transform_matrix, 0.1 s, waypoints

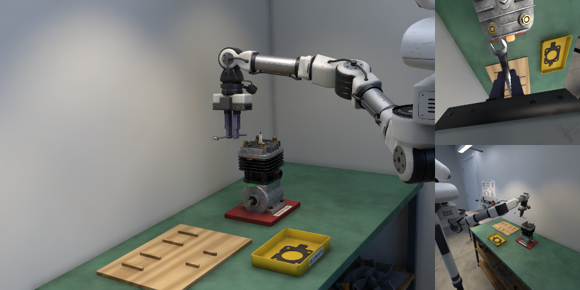R 834 -171 286, -3 13 -99, -100 1 3, 13. Base. Camera -61 1241 680, 54 -80 -25, -84 -55 -6
matrix: -0.018 -0.999 -0.033 0.834 -0.992 0.014 0.128 -0.171 -0.127 0.035 -0.991 0.286; gripper: 0.013
base: 0.000 0.000 0.000

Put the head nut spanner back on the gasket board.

matrix: 0.140 -0.989 -0.053 0.820 -0.982 -0.146 0.118 -0.144 -0.124 0.035 -0.992 0.293; gripper: 0.000
